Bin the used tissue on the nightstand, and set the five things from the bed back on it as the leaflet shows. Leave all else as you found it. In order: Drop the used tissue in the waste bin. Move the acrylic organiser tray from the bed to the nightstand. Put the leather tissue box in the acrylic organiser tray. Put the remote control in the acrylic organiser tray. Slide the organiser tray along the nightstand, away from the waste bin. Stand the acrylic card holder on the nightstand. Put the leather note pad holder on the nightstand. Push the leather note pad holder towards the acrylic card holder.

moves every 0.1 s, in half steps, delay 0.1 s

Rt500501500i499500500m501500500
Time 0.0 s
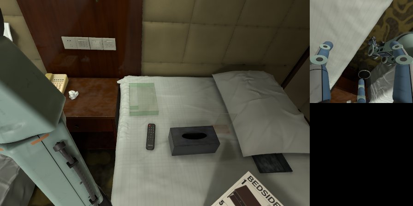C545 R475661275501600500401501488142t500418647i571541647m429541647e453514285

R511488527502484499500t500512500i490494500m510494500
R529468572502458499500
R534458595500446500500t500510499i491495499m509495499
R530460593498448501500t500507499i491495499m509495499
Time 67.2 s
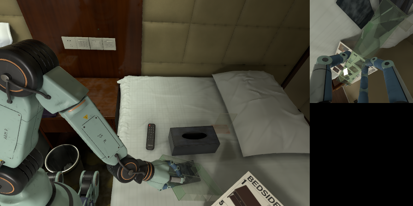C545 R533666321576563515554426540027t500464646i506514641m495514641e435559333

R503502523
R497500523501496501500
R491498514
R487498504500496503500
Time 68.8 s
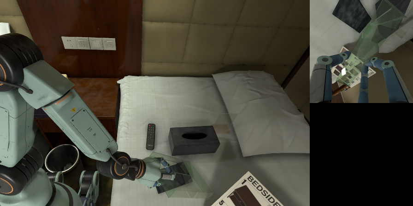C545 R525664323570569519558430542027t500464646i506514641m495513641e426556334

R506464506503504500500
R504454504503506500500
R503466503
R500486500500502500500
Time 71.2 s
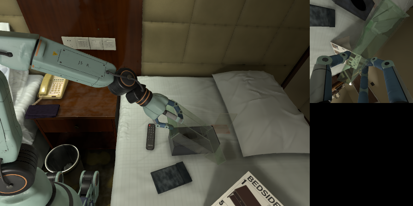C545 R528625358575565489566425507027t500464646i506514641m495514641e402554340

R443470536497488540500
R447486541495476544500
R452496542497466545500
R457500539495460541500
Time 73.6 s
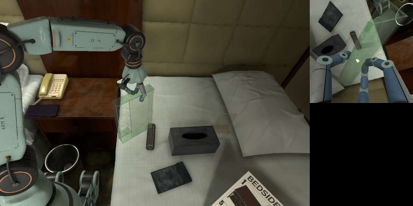C545 R489632397508600503432503573027t500464646i506514641m495514641e411557347

R484508530499442493500
R484506530499444490500
R487506527497446489500
R490506524496450487500
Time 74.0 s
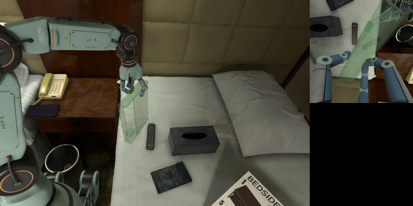C545 R486634403512599506408509537027t500464646i506514641m495514641e409557348

R491504525497452486500
R490502524499454487500
R491502520497460489500
R496500513499478493500
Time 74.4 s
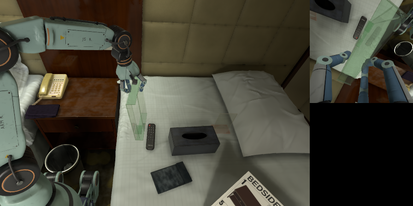C545 R484635409519598509402519502027t500464646i506514641m495514641e407556347

R499498504500494497500
R499496499
R499496499
R497498500501498496500
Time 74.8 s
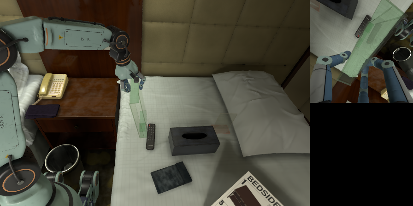C545 R484636410521597510402521495027t500464646i506514641m495514641e407556347

R489504508503490486500
R477508517504480476500
R470512521506474472500
R470516521504472470500
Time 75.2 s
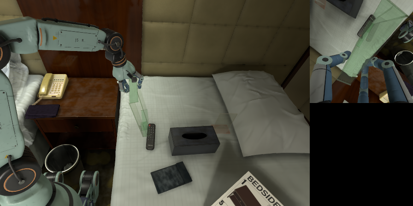C545 R481637413531594515407533486027t500464646i506514641m495514641e401555343

R469522520503474466500
R467526521503476463500
R467528518503480466500
R470528515503484472500
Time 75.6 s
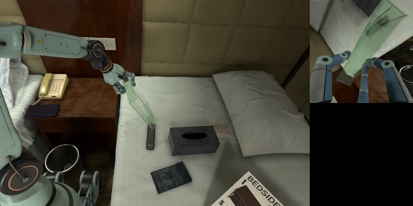C545 R474643418550583524422555470027t500464646i506514641m495514641e397553338

R476524513506488475500
R480518511507492479500
R482518507506496480500
R484518507506498480500
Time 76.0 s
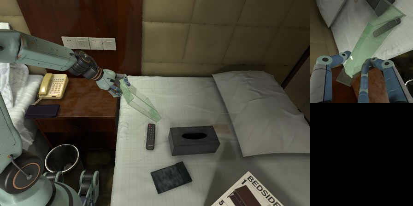C545 R469648421560573531435568467027t500464646i506514641m495514640e397553338

R482518510510498482500
R479522513513498482500
R476530513513498479500
R476538513513498473500
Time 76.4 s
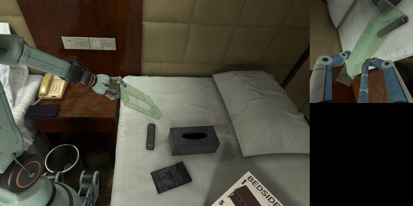C545 R465654423569563536444578471027t500464646i506514641m495514640e399554343

R470550515517498469500
R462564518520498466500
R457578520521496465500
R457588517521496462500
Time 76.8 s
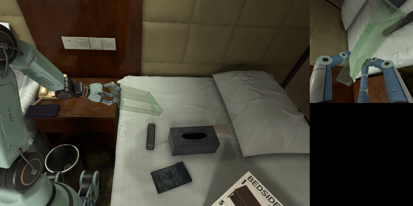C545 R458667426580542543463591480027t500464646i505514641m495514640e400565365

R462590510521498462500
R466588505521498465500
R473584504519498470500
R477580503516498473500
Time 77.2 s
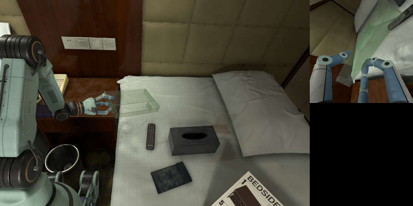C545 R450686428586515549487599493028t500464647i505514641m495514640e395594395

R480576500514500475500
R484572498513500476500
R492564500510498482500
R497556500507500487500
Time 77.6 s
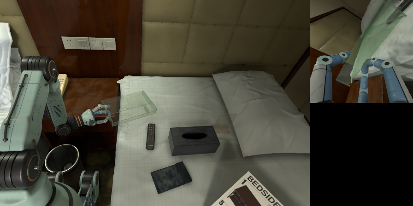C545 R446703429587496550503600502028t500464647i505514641m495514640e392621406

R500544500503500492500
R500536500
R500526500
R500522500
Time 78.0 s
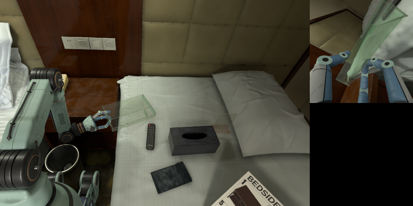C545 R446713428586493550506600503028t500464647i505514641m495514640e392631409

R500516500
R501510499
hold
hold
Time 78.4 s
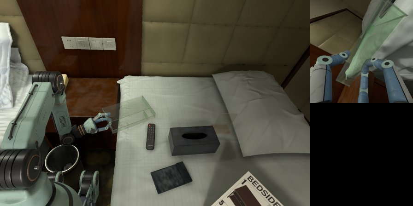C545 R446716428586492550507600504028t500464646i505514641m495514640e392634409

R501500501
hold
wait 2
R500500500500500503500t500518494i490490492m509490493
Rt500500499i499500500m501500500
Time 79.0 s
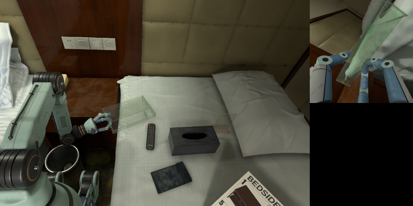C545 R447716429586492550507600504028t500464646i505514641m495514640e392634409

Rt500498500i502501500m498501500
Rt500495500i503501500m497501500
Rt500490500i516506502m484506502
Rt500483500i532511504m469514504
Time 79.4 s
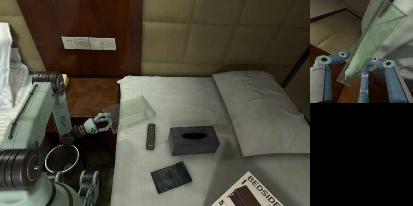C545 R447716429586493550506600504035t500460646i508517641m493517641e392634409

Rt500490500i536513503m462511504
Rt500499500i522505502m477504503
Rt500504500i508500501m491499501
Ri500497501m500498501
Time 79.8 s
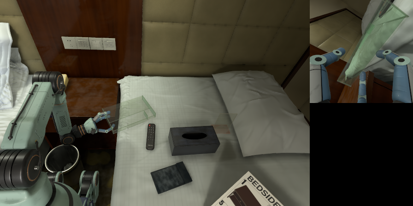C545 R447716429586493550506600504084t500450646i542527646m458526646e392634409

R486500491t500487500i511505501m489505501
R459498479499502504500t500474500i522512500m478512500
R442490470494502511500t500466498i528516498m472516498
R444476471489502523500t500467491i533518489m468518489
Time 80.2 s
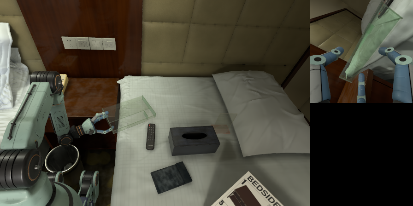C545 R441716425587495549504600503117t500432647i557533647m443533647e384631408

R459454481481502532500t500475489i524513488m476514488
R480426491476502541500t500486492i515508491m485508491
R503412500473502546500
R524412510471502551500t500498499
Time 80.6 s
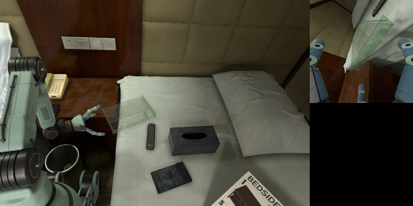C545 R433704422584525547478597488142t500402637i584549636m416549636e385595395

R541422521471502551500t500498499
R555430530471502548500t500500499
R559446534476500544500
R558462533480500537500
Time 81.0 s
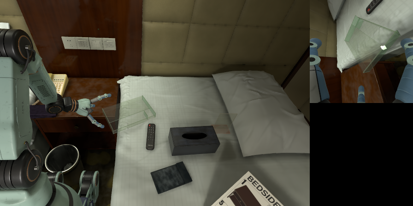C545 R443689427568563537445578470142t500401635i586549636m414549636e399567369

R551476529481500530500
R541486527486500525500
R534492523490498521500
R531500520490498518500
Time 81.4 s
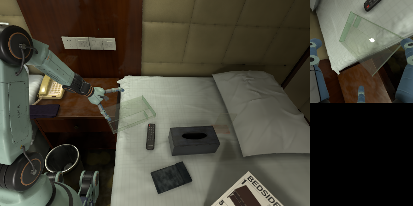C545 R453684434552580529429560462142t500401635i586549636m414549636e405565365

R528502517489500517500
R528502514490500515500
R530502516490500515500
R532502519490500515500
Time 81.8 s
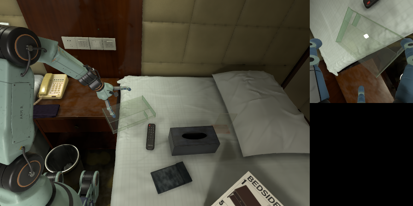C545 R460685438540589522422546457142t500401635i586549636m414549636e409567368

R539506526490500518500
R551510531487500524500
R559518537486500528500
R563524541486500528500
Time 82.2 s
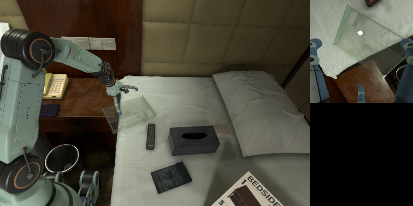C545 R469686443527595514417531454142t500401635i586549636m414549636e419575376

R562534540486498528500
R554544534489498525500
R545550529490500521500
R535552521490500518500
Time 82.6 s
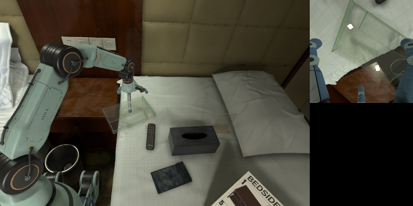C545 R481695451507600504413508452142t500401635i586549636m414549636e434593387

R523542511493500513500
R508520506
R501502501500500500500
hold
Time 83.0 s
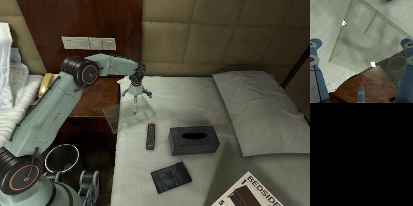C545 R485702453499600499413499451142t500401635i586549636m414549636e438602390

hold
hold
R500524503
R501546504501500499500
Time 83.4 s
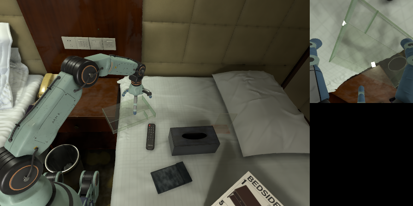C545 R485704453499600500413499451142t500401635i586549636m414549636e439603390

R501548504
R501536501
R500520500
hold
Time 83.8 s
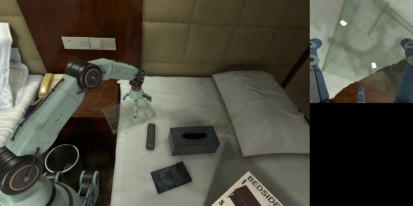C545 R485712454500600500413500451142t500401635i586549636m414549636e440607392

hold
Rt500504504i495497505m505497505
Rt500510508i489494508m511494508
Rt500511508i489494509m511494509
Rt500513507i488493507m512494507
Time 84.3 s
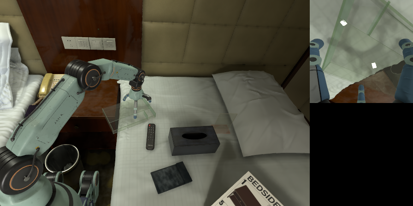C545 R485712454500600500413500451142t500408641i579546641m421546641e440607392

Rt500511504i489494504m511494504
Ri490494502m510494502
Rt500500499i497499501m502498501
Rt500503501i485492505m514492505
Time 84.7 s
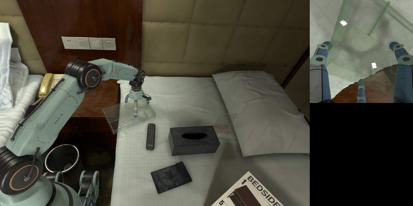C545 R485712454500600500413500451142t500418645i569539646m431539646e440607392

Rt500516505i470483507m530483507
Rt500526506i458476504m542477504
Rt500526505
Rt500526505i461482503m541479503
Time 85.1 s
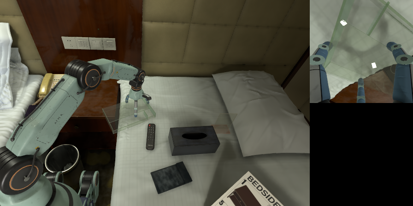C545 R485711454500600500413500451138t500420646i565534648m433537647e440607392

R500498500i462485503m542478503
R500482500
R500460500t500523504i463486503m541477503
R500432500t500520504i464488503m540480504
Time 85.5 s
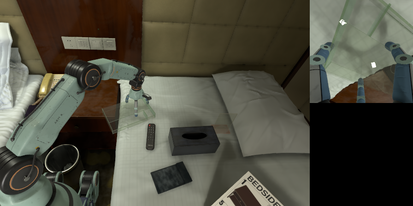C545 R485709454500600500413500451135t500423647i564532648m432536647e439605391

R499418499t500519504i466489503m539481504
R499442499t500518503i467491503m537482504
R500478500t500517503i468492503m537483504
Rt499516504i469492504m536483505
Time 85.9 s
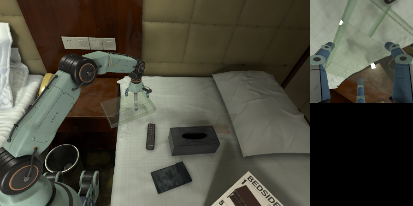C545 R485696454501600501413501451135t500423647i564533648m431536647e437599388

Rt499515504i471493504m535484505
Rt499514504i472494504m533485505
Rt499514503i471493503m534484505
R499498499497500503500t499516503i468492503m537483504
Rt499517503i467491503m539482504
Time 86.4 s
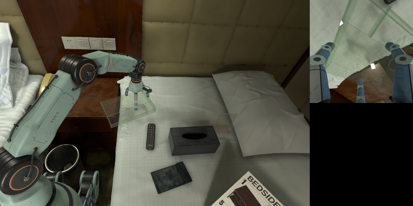C545 R485697454501600501413501451136t500423647i564534648m431536647e438600389

hold
Rt499516503m538483504
Rt499515503i468492503
Rt499515503i469492503
R479498513499504501500t499514504m537484505
R440498539499510501500t498514504i470493504
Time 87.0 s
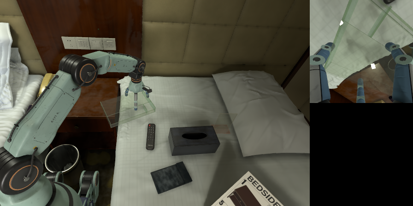C545 R484697455500600500412500452136t500423647i564534648m431536647e437600389

R411496557497514503500t498514503
R403496556497516503500t498515503i469493503
R396498554499516501500t498517503i466491503m541482504
R381498556499518504500t498517503
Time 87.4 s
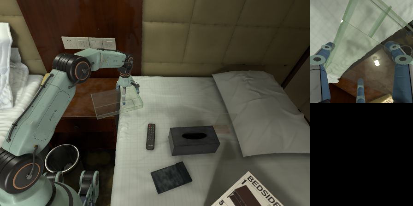C545 R463697467500600499407500463136t500423647i564535648m431536647e427602394

R368500557499520504500t498516503
R370502556499520504500t498515503m541483504
R378508547499518504500t498515503i467492503m540483504
R389518539499516504500t498515503i468492503
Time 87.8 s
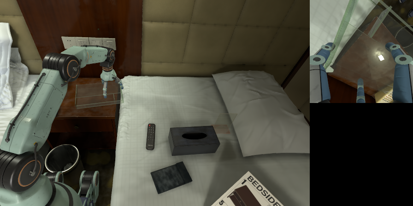C545 R434698479498600499403498477136t500424647i564535648m431537647e415606400

R399530532499516501500t498514503m540484504
R411540526499514501500t498514503i468493503
R422550526499512504500t498514503i469493503
R443558531499508504500t498513503
